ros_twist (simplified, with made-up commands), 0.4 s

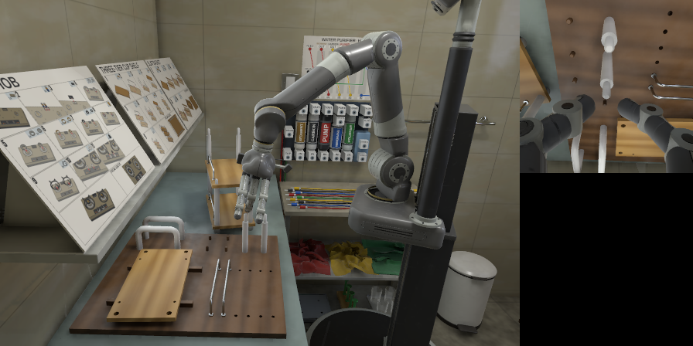R 455 303 193, 18 7 -98, -37 93 -1, 23, tips 0 -24 176, 30 124 157, 0 22 178, -30 125 157. Camera 68 1226 647, 34 -88 -33, -93 -37 3

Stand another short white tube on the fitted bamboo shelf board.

twist: {linear: {x: -0.001, y: 0.002, z: -0.006}, angular: {x: 0.00, y: 0.00, z: 0.00}}
gripper: {position: 0.023}
thumb: {thumb_x: 0.000, thumb_y: 0.000, thumb_z: 0.000}
index: {index_x: 0.000, index_y: 0.000, index_z: 0.000}
middle: {middle_x: 0.000, middle_y: 0.000, middle_z: 0.000}
ring: {ring_x: 0.000, ring_y: 0.000, ring_z: 0.000}
